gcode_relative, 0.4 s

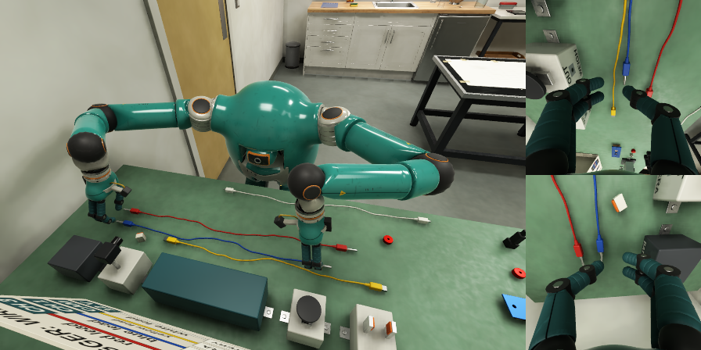R 488 -367 951, 7 -18 -98, 100 4 7, 26, tips 0 -22 145, 12 21 147, -12 21 147. L 487 225 948, 6 19 -98, -100 4 -6, 26, tips 0 22 146, 12 -21 146, -12 -21 146. Base. Camera 802 188 1499, -70 -20 -68, -24 97 -3

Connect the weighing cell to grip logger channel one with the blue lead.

T1 G91 G1 X-19.8 Y-0.6 Z-68.4 A0.0 B0.0 C0.0 S26.2
T2 G91 G1 X-17.6 Y-2.2 Z-67.5 A0.0 B0.0 C-0.3 S25.8
